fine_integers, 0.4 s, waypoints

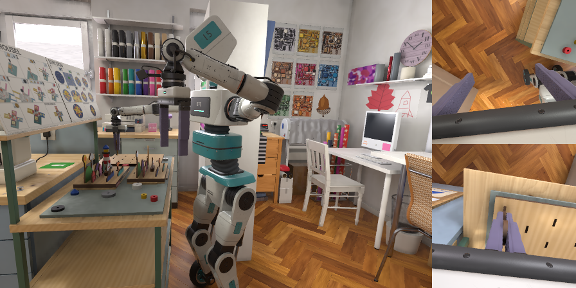R 417 -701 78, 0 0 -100, -92 40 0, 6. L 456 420 289, 0 0 -100, 0 -100 0, 128. Base. Camera 712 1050 416, -53 -83 -17, -85 53 4
41747,-70106,7765,-17153,26308,-1,560,45588,41992,28861,31415,11,-4,12800,0,0,0

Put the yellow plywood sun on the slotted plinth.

41781,-69013,10920,-17135,26297,-37,0,45580,42005,28862,31413,9,-3,12800,0,-5,-4
